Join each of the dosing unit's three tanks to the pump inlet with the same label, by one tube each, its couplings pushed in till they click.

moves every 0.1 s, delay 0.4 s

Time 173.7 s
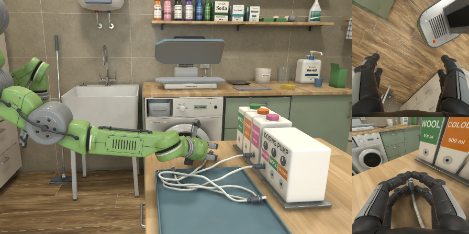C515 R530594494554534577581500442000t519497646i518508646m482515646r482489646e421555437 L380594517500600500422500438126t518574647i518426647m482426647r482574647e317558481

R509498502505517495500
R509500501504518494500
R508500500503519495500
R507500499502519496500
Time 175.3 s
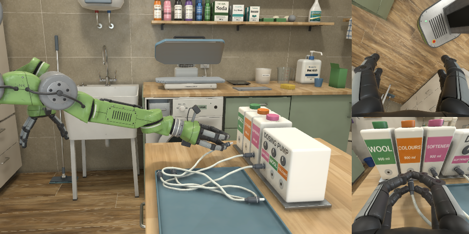C515 R541586492596530503503500400000t519498645i518508646m482515646r482490646e420537453 L380594517500600500422500438126t518574647i518426647m482426647r482574647e317559481

R499499499
hold
hold
hold
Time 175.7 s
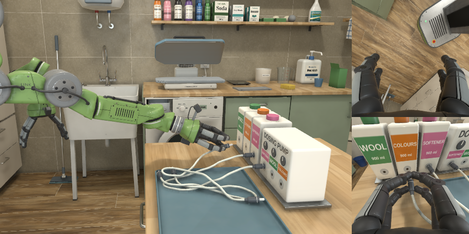C515 R541587491594533495494500400000t519498645i518508646m482515646r482490646e422536456 L380594517500600500422500438126t518574647i518426647m482426647r482574647e317559481

hold
hold
hold
hold
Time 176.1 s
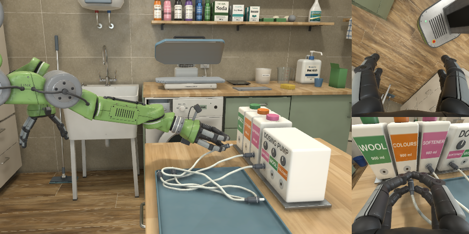C515 R541587491594533495494500400000t519498645i518508646m482515646r482490646e422536456 L380594517500600500422500438126t518574647i518426647m482426647r482574647e317559481

hold
hold
hold
hold
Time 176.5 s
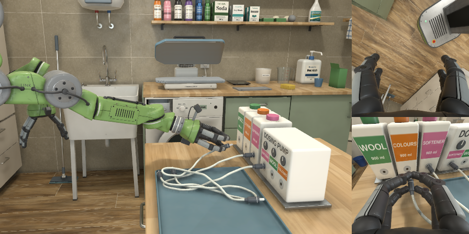C515 R541587491594533495494500400000t519498645i518508646m482515646r482490646e422536456 L380594517500600500422500438126t518574647i518426647m482426647r482574647e317559481

hold
hold
hold
hold
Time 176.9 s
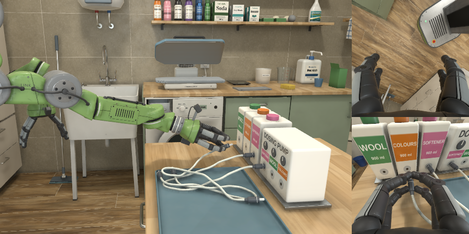C515 R541587491594533495494500400000t519498645i518508646m482515646r482490646e422536456 L380594517500600500422500438126t518574647i518426647m482426647r482574647e317559481

hold
hold
hold
R504499500500499502500e505499502
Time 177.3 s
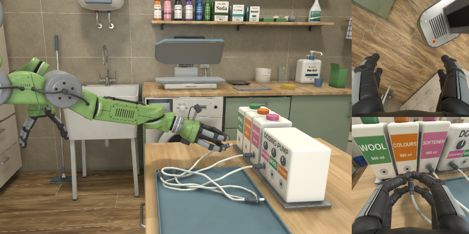C515 R541587491594533495494500400000t519498645i518508646m482515646r482490646e422536456 L380594517500600500422500438126t518574647i518426647m482426647r482574647e317559481

R510500500500498504500e511496502
R516501500500497506500e517494503
R519502500500496506500e520493503 Le501499500
R517501500500497506500e518493503 Le500498500
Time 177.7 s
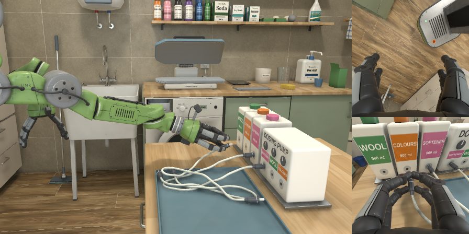C515 R541587491594534495494500400000t519498645i518508646m482515646r482490646e422536456 L380594517500600500422500438126t518574647i518426647m482426647r482574647e317559481

R512500500501498504500
R506499500501498502500
hold
hold
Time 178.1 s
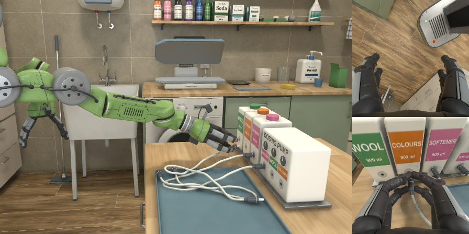C515 R549588492591541499499500400000t519498645i518508646m482515646r482490646e428534457 L380594517500600500422500438126t518574647i518426647m482426647r482574647e317559481

hold
hold
hold
hold
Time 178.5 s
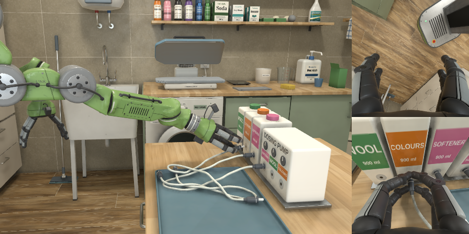C515 R552589492590544501501500400000t519498645i518508646m482515646r482490646e432533458 L380594517500600500422500438126t518574647i518426647m482426647r482574647e317559481

hold
hold
hold
hold
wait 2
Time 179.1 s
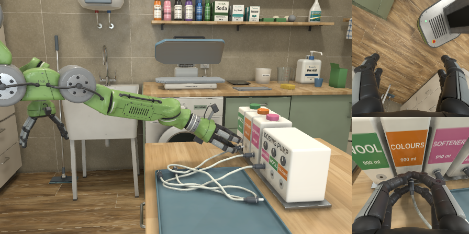C515 R552589492590544501501500400000t519498645i518508646m482515646r482490646e432533457 L380594517500600500422500438126t518574647i518426647m482426647r482574647e317559481

hold
hold
hold
hold
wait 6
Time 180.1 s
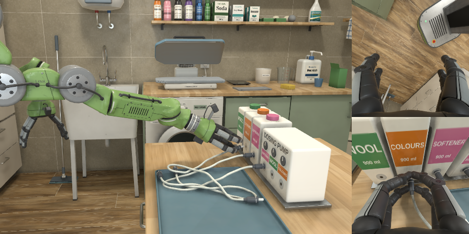C515 R552589492590544501501500400000t519498645i518508646m482515646r482490646e432533458 L380594517500600500422500438126t518574647i518426647m482426647r482574647e317559481

hold
hold
hold
hold
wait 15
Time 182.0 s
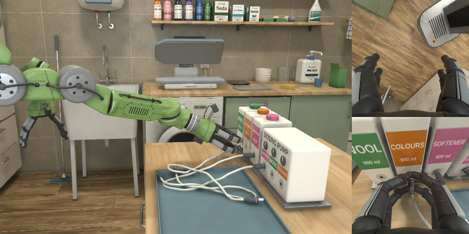C515 R552589492590544501501500400000t519498645i518508646m482515646r482490646e432533457 L380594517500600500422500438126t518574647i518426647m482426647r482574647e317559481

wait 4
R500499500
R501499500
R501499501
R501500501
R501499500
R502498499
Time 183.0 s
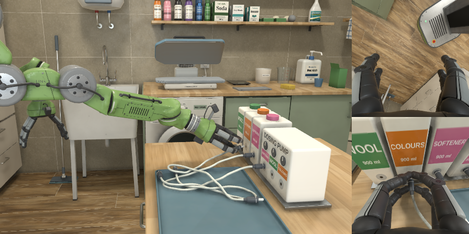C515 R552589492590544501501500400000t519498645i518508646m482515646r482490646e432533458 L380594517500600500422500438126t518574647i518426647m482426647r482574647e317559481

R502498499
R502498500
hold
R500498500500500500500
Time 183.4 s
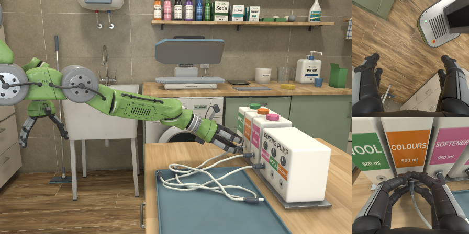C515 R553589493590544501501500400000t519498645i518508646m482515646r482490646e433533458 L380594517500600500422500438126t518574647i518426647m482426647r482574647e317559481

hold
hold
hold
R499496499500500498500e498506499
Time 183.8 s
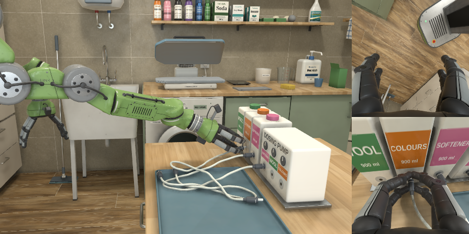C515 R554589493590544501501500400000t519498645i518508646m482515646r482490645e434533459 L380594517500600500422500438126t518574647i518426647m482426647r482574647e317559481

R499495499500499496500e494512497
R499493499500498494500
R500492499500498492500
R500493499500499489500
R499496500500500488500
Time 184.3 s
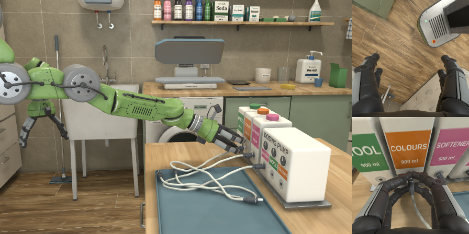C515 R554589493590544501501500400000t519498645i518508646m482515646r482490645e434533458 L380594517500600500422500438126t518574647i518426647m482426647r482574647e317559481

R498498500500500491500
R499497500500500494500
hold
R499497499501500498500
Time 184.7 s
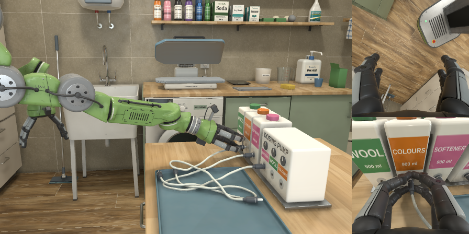C515 R554587492594534503503500400000t519498645i518508646m482514646r482490645e430540457 L380594517500600500422500438126t518574647i518426647m482426647r482574647e317559481

hold
hold
hold
R501496500500500497500t500520487i500469480m500469483r500530482
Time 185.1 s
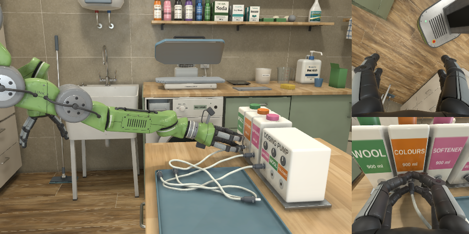C515 R554587493596526503503500400000t519498645i518508646m482515646r482490645e429546456 L380594517500600500422500438126t518574647i518426647m482426647r482574647e317559481

R502496500500500495500t500521487i500468480m500467482r500531482
R505495500500499495500i500467479r500531481
R507495501500499496500t500521487
R509494501500500497500
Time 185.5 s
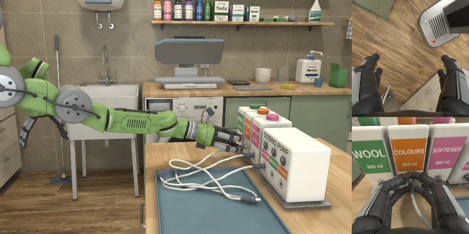C515 R554587493597526503503500400000t519498645i518508646m482515646r482490645e428547456 L380594517500600500422500438126t518574647i518426647m482426647r482574647e317559481

R511494501m500467482r500530482
hold
R505496499r500529483
hold
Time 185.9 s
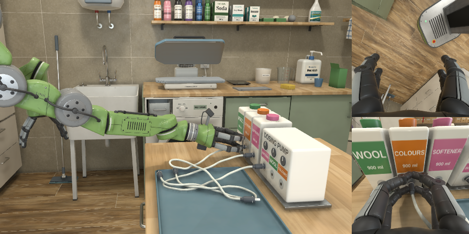C515 R555587493598521503504500400000t519498645i518508646m482515646r482491644e429549456 L379594517500600500422500438126t518574647i518426647m482426647r482574647e317559481

hold
R503497499
R501498499
R499498499
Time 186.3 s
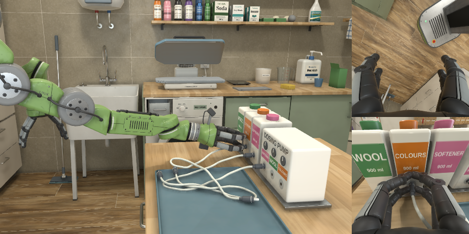C515 R556586493598520503503500400000t519498645i518508646m482515646r482492644e431549457 L379594517500600500422500438126t518574647i518426647m482426647r482574647e317559481

R497499498i500468480m500467482r500529484
Rt500512492i500477487m500475488r500520490
Rt500494499i500497497m500492497r500503499
Rt500482501i500512501m500505501r500489502
Rt500483502i500515502m500507501r500488502
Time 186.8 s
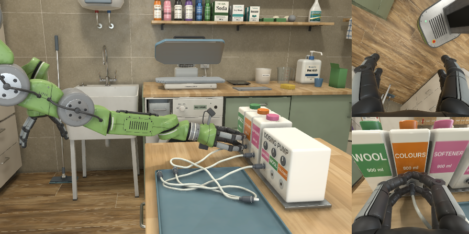C515 R556586493598520503503500400000t519498645i518508646m482515646r482491644e430549457 L380594517500600500422500438126t518574647i518426647m482426647r482574647e317559481

Ri500513502m500507501r500488502
Rm500504500r500494500
Rm500501500r500499500
R498498500t500498500
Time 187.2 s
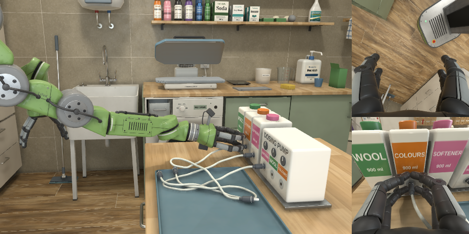C515 R556586493598519503503500400002t519490645i518508645m482516646r482488645e429550456 L380594517500600500422500438126t518574647i518426647m482426647r482574647e317559481

R495495500t500498500
R491490499t500499500
R484483498
R478477497t500501500e478499492
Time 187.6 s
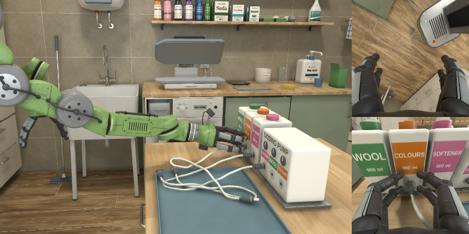C515 R556586493598519503503500400026t519480647i518521647m482522647r482477647e429550456 L380594517500600500422500438126t518574647i518426647m482426647r482574647e317559481

R474475497e475501491
R475475497e477498491 Le501500500
R481481498
R489489498
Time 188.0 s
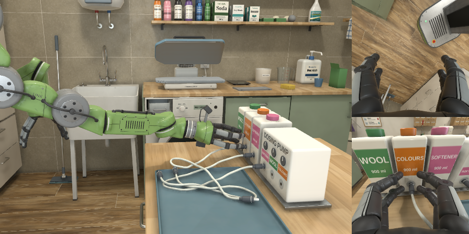C515 R552583493598519503504500400027t519478647i518521647m482522647r482478647e425549455 L380594517500600500422500438126t518574647i518426647m482426647r482574647e317559481

R495495499
hold
hold
R498498499
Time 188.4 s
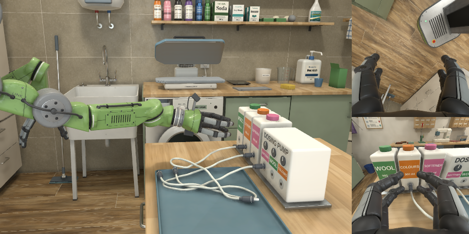C515 R543573492598519504504500400027t519479647i518521647m482522647r482478647e416548451 L379594517500600500422500438126t518574647i518426647m482426647r482574647e317559481

hold
B494495505
B484488515
B474479525
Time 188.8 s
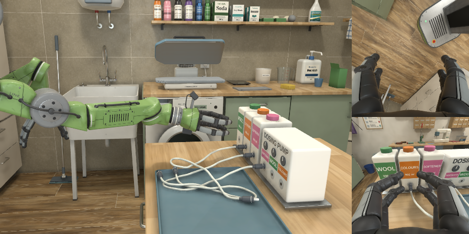C515 R542572492598519503503500400026t519479647i518521647m482522647r482478647e415548450 L380594517500600500422500438126t518574647i518426647m482426647r482574647e317559481

B465471533
B458465539
B453461543
B452460544
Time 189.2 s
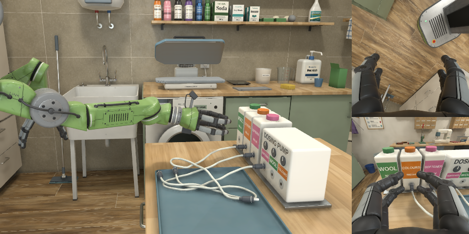C515 R541572493598519505505499400026t519479647i518521647m482522647r482478647e415548448 L379594515500600499423500436126t518574647i518426647m482426647r482574647e317559477

B454462543
B459466539
B466471533
B475479525
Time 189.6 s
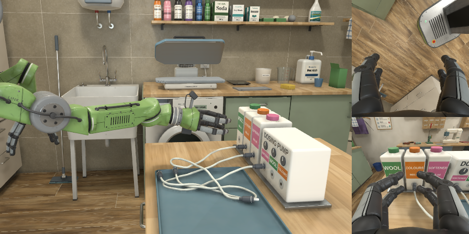C515 R541572493597519516516500401026t519479647i518521647m482522647r482478647e420548436 L377594497500600500431500428126t518574647i518426647m482426647r482574647e320559454

B485488515
hold
hold
hold
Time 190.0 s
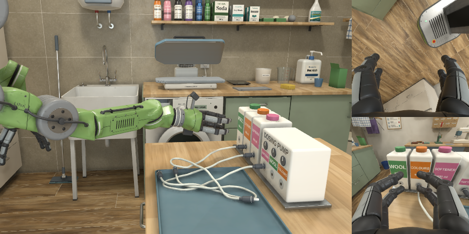C515 R541572496594519527528500404026t519479647i518521647m482522647r482478647e428548425 L378594480500600500440500420126t518574647i518426647m482426647r482574647e326559431

hold
hold
hold
hold
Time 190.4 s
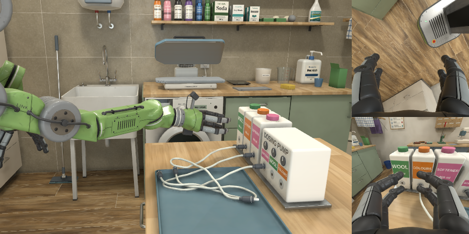C515 R540572497593519530530500405026t519479647i518521647m482522647r482478647e429548423 L378594477500600500442500419126t518574647i518426647m482426647r482574647e327559426

hold
hold
hold
R499499492500501500500t500495500i500504500m500504500r500496500
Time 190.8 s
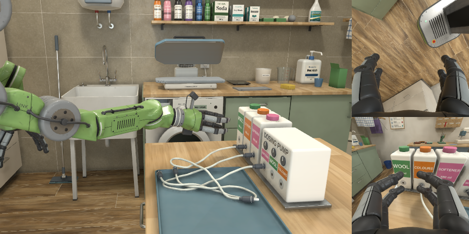C515 R540572497594519530530500405026t519479647i518521647m482522647r482478647e429548423 L378594477500600500442500419126t518574647i518426647m482426647r482574647e327559426

R500499483500502501500t500493500i500507500m500506500r500494500
R501499469500504502500
R501499456500506502500
R500499445499508503500
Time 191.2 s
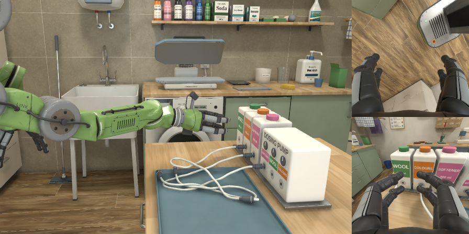C515 R540572497594519530530500405026t519479647i518521647m482522647r482478647e429548423 L378594478500600500442500419126t518574647i518426647m482426647r482574647e327559426

R501499439499509503500
R502499436499510503500
R502500436500510503500
R502501435500511504500
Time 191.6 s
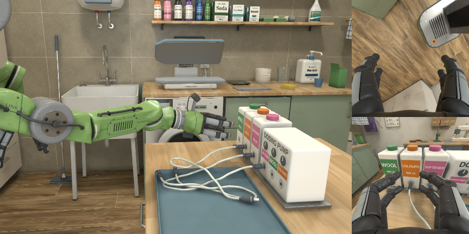C515 R541572485594522525525500403040t519472647i518528647m482527647r482473647e426548417 L378594477500600500442500419126t518574647i518426647m482426647r482574647e327559426

R502500435500511504500
R502500435499510504500
R501501437499510503500e490499490
R501510448500508502500e493506494
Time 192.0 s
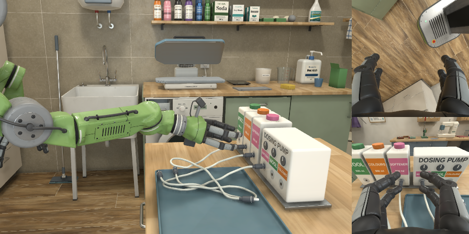C515 R542573458596527512512500401040t519472647i518528647m482528647r482472647e419546407 L378594477500600500442500419126t518574647i518426647m482426647r482574647e327559426

R501519463500506502500e497508497
R500520479500504501500e500508499
R499515492e501508500 Le500499500
R499508498
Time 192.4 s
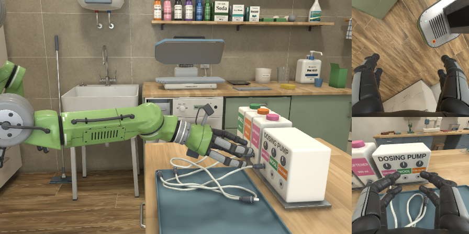C515 R544573430595532498498500400040t519472647i518528647m482528647r482472647e414544402 L378594477500600500442500419126t518574647i518426647m482426647r482574647e327559426

hold
R498500499
hold
hold
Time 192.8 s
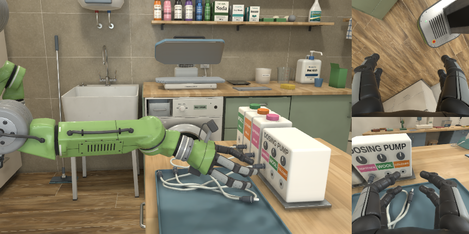C515 R545582420594534493493500400040t519472647i518528647m482528647r482472647e413547401 L378594477500600500442500419126t518574647i518426647m482426647r482574647e327559426

hold
R500502500500502500500t500505500i500495500m500495500r500505500
R500504500500504500500
R500508499500508500500t500505500i500495500m500495500r500505500
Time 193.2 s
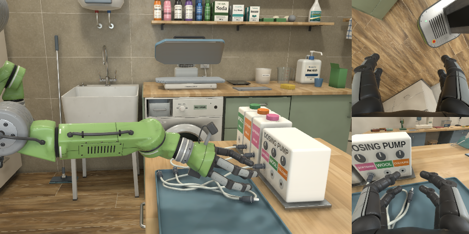C515 R544582420594534493493500400040t519472647i518528647m482528647r482472647e413547401 L378594477500600500442500419126t518574647i518426647m482426647r482574647e327559426

R500512499500511501500t500505500i500495500m500495500r500505500
R500514500500513500500t500507498i500490497m500491497r500509497
R500514499500513500500t500502500i500498500m500498500r500502500
R500513498500509500500t500505499i500492498m500492498r500508498
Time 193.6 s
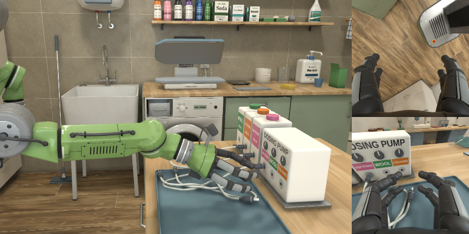C515 R545584420593534489488500401032t519476647i518524647m482524647r482476647e414549401 L378594477500600500442500419126t518574647i518426647m482426647r482574647e327559426

R499512497500505500500t500499501i500502501m500502501r500498501
R497508494
R495503492
R495502490r500498501
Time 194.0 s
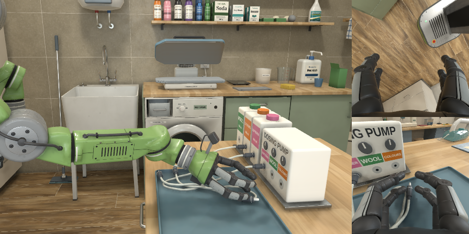C515 R545590420590534473471500404020t519482646i518518646m482518646r482482646e420552405 L378594478500600500442500419126t518574647i518426647m482426647r482574647e327559426

R496503490t500499500
R497503492
R497504492
Rr500504499
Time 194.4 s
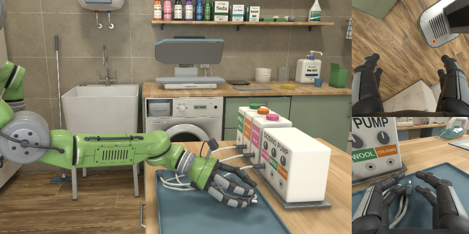C515 R544594417589534470468500405022t519481647i518519646m482519646r482480646e421554405 L378594477500600500442500419126t518574647i518426647m482426647r482574647e327559426

R498504495r500506499
Rr500508498
Rr500509498
Rr500510498
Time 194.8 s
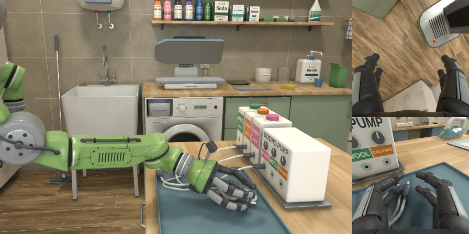C515 R544594415589534470468500405023t519481647i518519646m482519646r482475648e419554404 L377594478500600500442500419126t518574647i518426647m482426647r482574647e327559426

Rr500511497
Rr500511497
Rr500511497
Rr500511498
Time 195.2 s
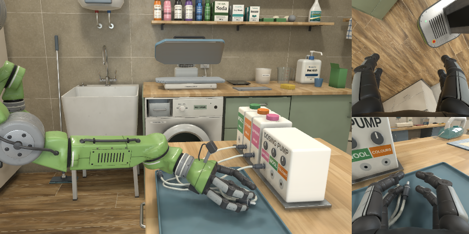C515 R544594414589534471468501405023t519481647i518519646m482519646r482475647e419554404 L377594478500600500442500419126t518574647i518426647m482426647r482574647e327559426

hold
hold
hold
hold
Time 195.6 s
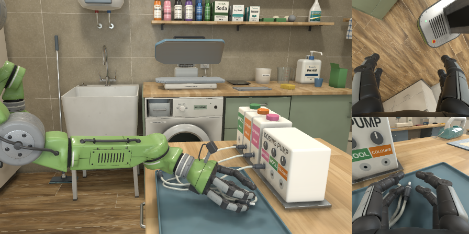C515 R544594414589534470468501405023t519481647i518519646m482519646r482479647e419554404 L378594478500600500442500419126t518574647i518426647m482426647r482574647e327559426

R499503499
R499503500r500507498
R500502501
R500502502t500497500i500503500m500503500r500502498
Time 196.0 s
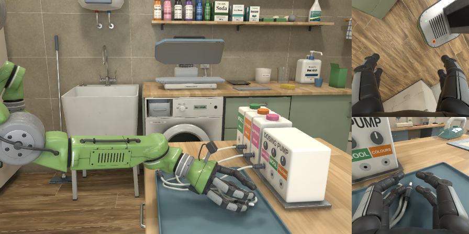C515 R544594414589534470468501405023t519481647i518519646m482519646r482482647e419554404 L378594478500600500442500419126t518574647i518426647m482426647r482574647e327559426

Rt500492500i500509500m500509500r500494499
Rt500487500i500514500m500514500r500484500
Rt500484500i500517500m500517500r500475501
R498501500t500483500i500518500m500518500r500466501
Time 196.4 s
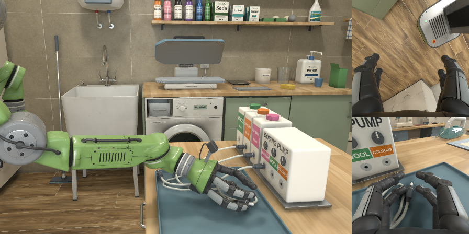C515 R544594415589534470468500405023t519480647i518519646m482519646r482485646e419554404 L378594477500600500442500419126t518574647i518426647m482426647r482574647e327559426

Rt500486500i500515500m500515500r500464499
Rr500469498
Rr500478498
hold
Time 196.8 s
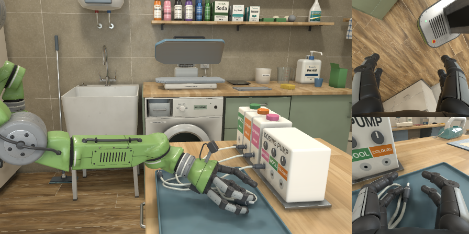C515 R544594415589534470468500405055t519464647i518535647m482535646r482473645e420554404 L378594477500600500442500419126t518574647i518426647m482426647r482574647e327559426

R499498502500501500500r500493499
R499495504500503500500r500497500
R497494506500506500500r500502501
R494495505500508500500r500510502
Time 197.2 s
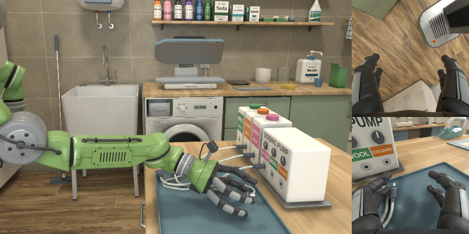C515 R544594415589534470468500405077t519453647i518547647m482547646r482442644e420554404 L378594477500600500442500419126t518574647i518426647m482426647r482574647e327559426

R494497504500508500500r500513502
R496498502500506500500r500511502
R497499501
hold
